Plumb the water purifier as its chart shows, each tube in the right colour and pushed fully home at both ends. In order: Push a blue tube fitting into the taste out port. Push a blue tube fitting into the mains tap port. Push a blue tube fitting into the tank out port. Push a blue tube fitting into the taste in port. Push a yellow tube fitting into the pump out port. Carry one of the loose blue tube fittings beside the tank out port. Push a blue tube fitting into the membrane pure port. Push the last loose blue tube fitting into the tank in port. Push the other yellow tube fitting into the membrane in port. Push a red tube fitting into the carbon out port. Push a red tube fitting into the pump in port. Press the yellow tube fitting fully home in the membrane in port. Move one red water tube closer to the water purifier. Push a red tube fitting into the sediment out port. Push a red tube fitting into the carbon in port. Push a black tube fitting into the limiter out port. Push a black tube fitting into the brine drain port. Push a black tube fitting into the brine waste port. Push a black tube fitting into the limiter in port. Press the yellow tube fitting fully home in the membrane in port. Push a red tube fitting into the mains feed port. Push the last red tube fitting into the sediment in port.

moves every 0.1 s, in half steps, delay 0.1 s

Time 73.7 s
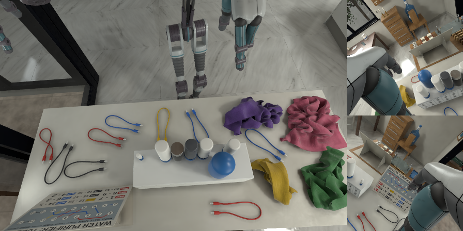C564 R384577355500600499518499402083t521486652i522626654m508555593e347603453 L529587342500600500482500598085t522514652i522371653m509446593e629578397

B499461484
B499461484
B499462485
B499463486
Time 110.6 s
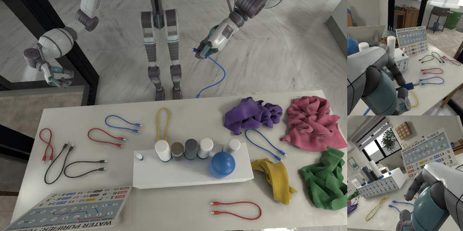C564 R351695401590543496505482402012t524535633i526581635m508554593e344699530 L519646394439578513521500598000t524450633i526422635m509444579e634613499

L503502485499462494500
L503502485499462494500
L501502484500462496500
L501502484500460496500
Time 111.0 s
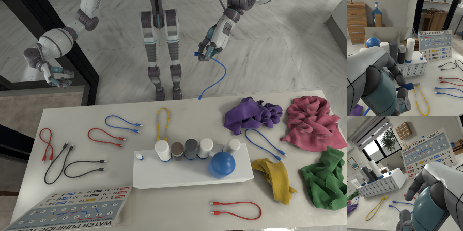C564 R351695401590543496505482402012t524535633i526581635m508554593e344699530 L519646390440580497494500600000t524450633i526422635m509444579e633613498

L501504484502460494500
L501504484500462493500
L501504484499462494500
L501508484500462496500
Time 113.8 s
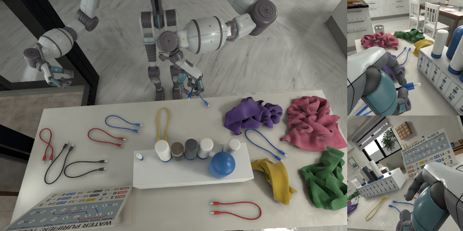C564 R351695401590544496505482402012t524535633i526581635m508554593e344698530 L507684362493585448401500514000t524449633i529422636m509444578e588642437

L470568436502470501500e416514453
L477566433502472501500e418528464
L494566432502476501500e431530477
L515564432500480500500e451526488
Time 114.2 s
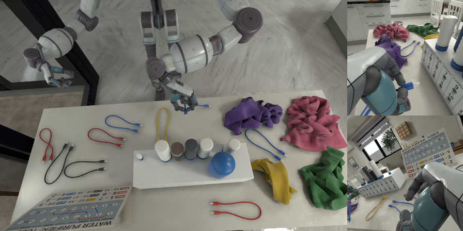C564 R351695401590544497505483402012t524535633i526581635m508554593e344698530 L502700349505586449400500490000t524449633i526422635m509444578e570643426

L549552441500488500500e488514500
L575544458e526504515
L597528472497504501500e558494525
L602518482497510501500e573486535
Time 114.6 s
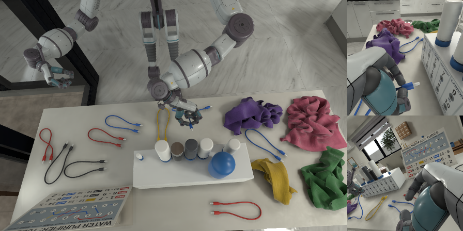C564 R351695401590543497505483402012t524535633i526581635m508554593e344699530 L510712336511586450402501480000t524449633i526422635m509444578e565647425

L605518489499512502500e579486539
L604514490499512502500e577486543
L595524492500512500500e567490540
L583530489500510500500e551494535
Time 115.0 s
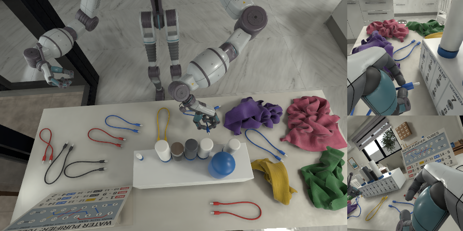C564 R351695401590543496505482402012t524535633i526581635m508554593e344699530 L534717333506586449401500488000t524449633i526422635m509444578e584643434

L565540487500508500500e533502526
L548548488499506502500e519510519
L530550491e502516511
L515544491498502499500e492518505
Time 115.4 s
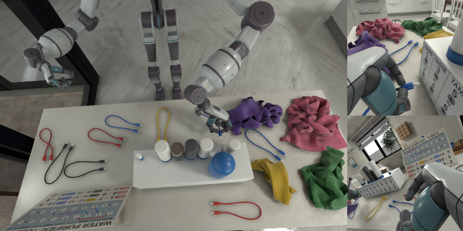C564 R351695401590543496505483402012t524535633i526581635m508554593e344699530 L547726330503586449400500493000t524449633i526422635m509444578e588645438

L504538491e487516499
L499534494
L499518497
Lt504483490i504518490
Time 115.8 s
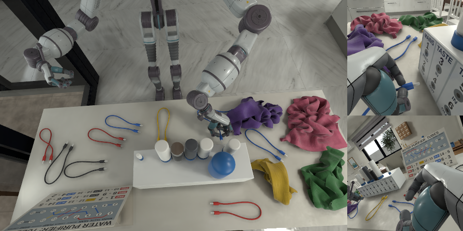C564 R351695401590543496505483402012t524535633i526581635m508554593e344699530 L548733329503586449400500494000t524449633i526422635m509444578e585648438

Lt503487492i503515492m500499499
L500500500t502491495i501511494m500499498
Li500510495m500500499
Lm500500501
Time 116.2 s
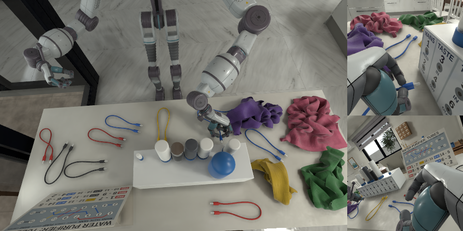C564 R351695401590543496505482402012t524535633i526581635m508554593e344699530 L548734329503586448400500494000t524450633i527422635m509443577e585648438

hold
L499500494502502501500
L495502485506504502500
L492502476507506500500
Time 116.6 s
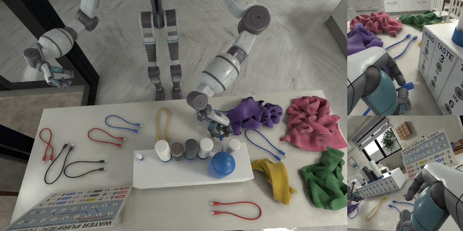C564 R351695401590543496505482402012t524535633i526581635m508554593e344699530 L548734328502586449400500495000t524450633i527422635m509443578e584648437

L492502471507504500500
L497500472
L498498477
L500500486500502500500
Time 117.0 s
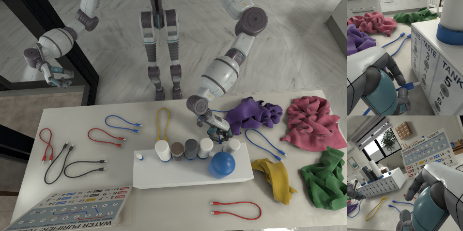C564 R351695401590543496505483402012t524535633i526581635m508554593e344699530 L547734322502588453400500497000t524450633i527422635m509443578e580648434

L502498489504502500500
L503496492507500500500
L500494493509500501500e490486486
L499496494509500501500
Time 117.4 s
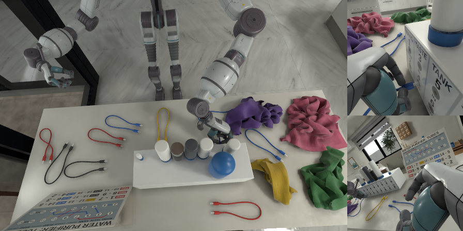C564 R351695401590543496505482402012t524535633i526581635m508554593e344699530 L547734320501590456400500498000t524450633i527422635m509443578e578647432

Li502510495m500501501
L498500499503500499500t502488493i502513493
Lt502485492i502515492
Lt503484491i503516491
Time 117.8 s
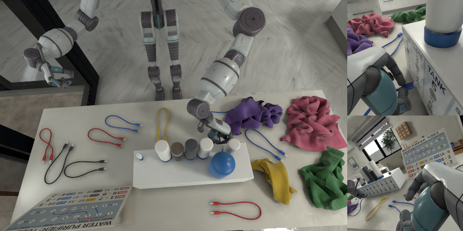C564 R351695401590543496505482402012t524535633i526581635m508554593e344699530 L547733320501591459400500497000t524450633i526422635m509444579e577646431

Lt503483490i503517491
L499502497496500500500t504482489i504518490
L501502491483498501500t503483490i503517491
L501502487477494499500t504481488i504519489
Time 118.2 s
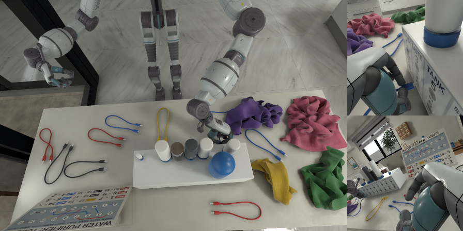C564 R351695402590543496505482402012t524535633i526581635m508554593e344699530 L547733320502590457400500497000t524450633i527422635m509444579e578647432

L502498482479488499500t504480487i503520488
L504498483487482499500
L504494483494478498500
L505496482498480499500
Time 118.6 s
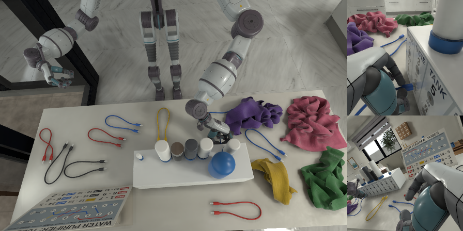C564 R351695402590543496505482402012t524535633i526581635m508554593e344699530 L547733317507584446401500487000t521450633i526422635m509444579e574650431

L506500480500486500500
L509502482
L510504485
L510504488
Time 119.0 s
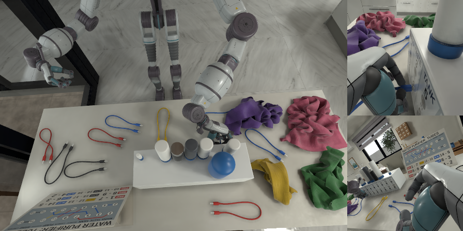C564 R351695402590543496505482402012t524535633i526581635m508554593e344698530 L547733315511584447402500479000t520450632i526422635m509444579e570650429

L510502492
L510500492
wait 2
L505500496t504487494i502513494
L501500498500500500500t501498499i501502499
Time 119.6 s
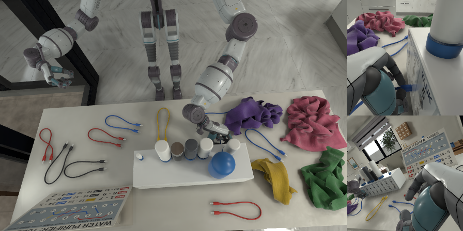C564 R351695402590543496505482402012t524535633i526581635m508554593e344699530 L547733315511584447402500480000t520450632i526422635m509444579e570651429

Lt500501500i500499500
L502498501e506492499
L503488509500506500500t501501500i500499500e525486506
L506476520497512498500t501501500i500499500e547484519
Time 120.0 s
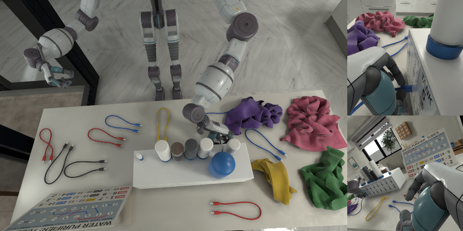C564 R351695401590543496505483402012t524535633i526581635m508554593e344699530 L547732316510584446402500481000t520451632i526421635m509444579e572649430

L503460540494518498500t500506500i499496500m500501502e572486539
L500450559491524499500t502512501i499495500m500501507e585498560
L497440574490522501500t503511501m500500507
L495440582492518502500i500500499m500500508
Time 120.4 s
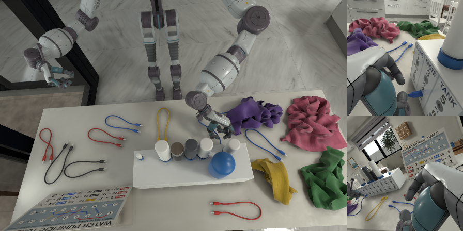C564 R351695401590543496505482402012t524535633i526581635m508554593e344699530 L547724325504581441400500494008t521459633i526417635m509446583e584648437

L493444586494514501500t502503500i500502500m500500507e572474554
L493446588498510499500i500503500m500500506e562472547
L495446589e553474543
L495448592i500501500e547478542
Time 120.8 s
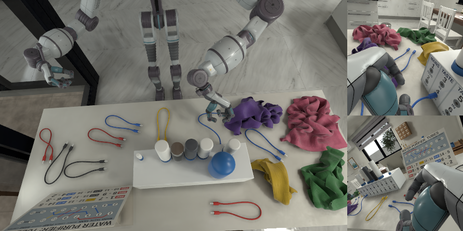C564 R351695401590543496504482402012t524535633i526581635m508554593e344699530 L545710346498579438400500503012t524464633i526419635m509445592e603642451

L495448592e543480540
L495450592e537480538
L494454587e532480535
L495456575e528482530
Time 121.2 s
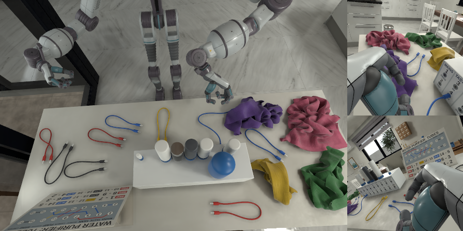C564 R351695401590543496505482402012t524535633i526581635m508554593e344698530 L544699366498579438400500503012t524464633i526419635m509445592e611637460

L496470562e521488523
L496478543
L499486521
L500496507
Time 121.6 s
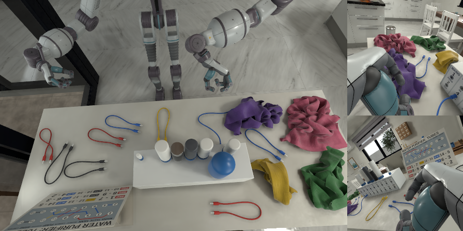C564 R351695401590543496505482402012t524535633i526581635m508554593e344699530 L544694375498579438400500503012t524464633i526419635m509445592e614636463

L500500500
hold
hold
hold
L497502501502502501500
